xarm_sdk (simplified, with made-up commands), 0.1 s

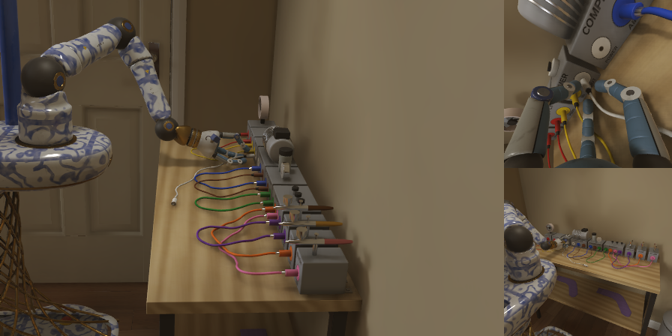R 631 186 34, 95 1 -32, -32 1 -95, 28, tips 0 -21 147, 18 10 147, -21 12 148. Base. Camera 421 -1585 660, 13 93 -35, 99 -11 6
arm.set_servo_cartesian([630.7, 185.9, 34.3, -108.5, 0.5, -89.7])
arm.set_gripper_position(166)
arm.move_thumb(0.0, -20.7, 146.9)
arm.move_index(17.9, 10.1, 147.0)
arm.move_middle(-21.0, 12.4, 147.7)
base.move(0.0, 0.0, 0.0)

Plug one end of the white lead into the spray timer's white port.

arm.set_servo_cartesian([629.2, 185.8, 31.7, -108.5, 0.4, -89.7])
arm.set_gripper_position(79)
arm.move_thumb(0.0, -14.8, 146.8)
arm.move_index(12.7, 7.0, 147.0)
arm.move_middle(-10.8, 6.3, 146.7)
